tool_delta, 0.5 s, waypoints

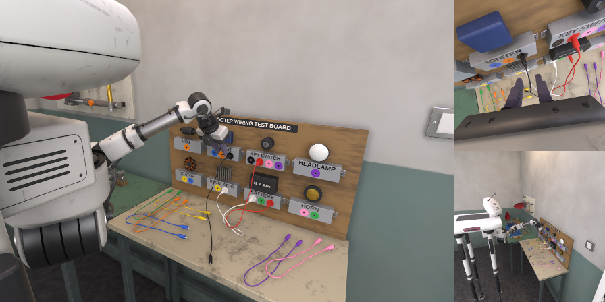R -14 265 849, 32 83 46, 82 0 -58, 26. Base. Camera 563, 1 30 95, 100 -3 0

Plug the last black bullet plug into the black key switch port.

R429515470464500553500 B500500500
